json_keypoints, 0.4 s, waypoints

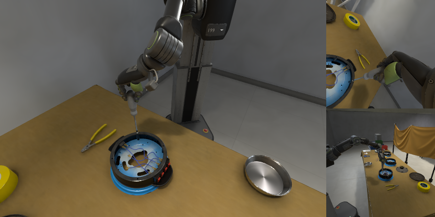R 480 -452 263, -14 3 -99, -50 -86 4, 18, tips 18 32 113, 25 65 113, 9 66 114, -12 41 61, -26 46 51. Camera 909 -435 579, -73 16 -66, 20 98 2
{"arm": {"points": [497.0, -456.0, 381.3, 489.8, -435.5, 261.8, 470.9, -468.3, 263.3], "thumb": [17.7, 31.5, 112.9], "index": [24.8, 65.0, 113.1], "middle": [9.0, 66.1, 114.4], "ring": [-12.0, 40.8, 61.0], "little": [-26.0, 45.9, 50.6]}}

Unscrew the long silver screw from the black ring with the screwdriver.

{"arm": {"points": [498.0, -452.5, 375.4, 483.8, -442.1, 256.2, 478.1, -464.1, 257.1], "thumb": [22.9, 70.1, 92.0], "index": [22.7, 46.0, 107.3], "middle": [5.6, 46.5, 106.4], "ring": [-12.1, 41.3, 60.8], "little": [-25.9, 46.0, 50.5]}}
